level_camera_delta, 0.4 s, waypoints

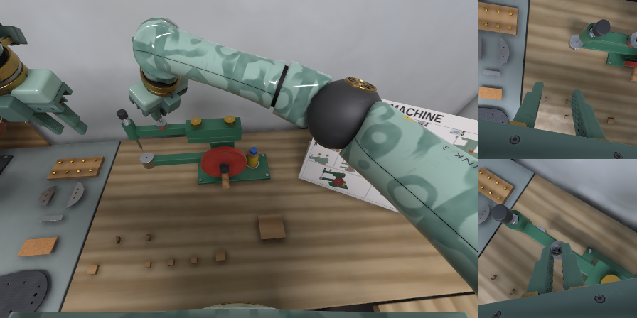R -198 332 404, -37 88 31, 64 -1 77, 13. L -336 282 299, 0 98 21, 100 0 0, 37. Base. Head 0 52. Camera 604, 0 79 61, 100 0 0

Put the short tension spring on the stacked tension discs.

R498499501499500499487 L499500501500500500500 B500500500
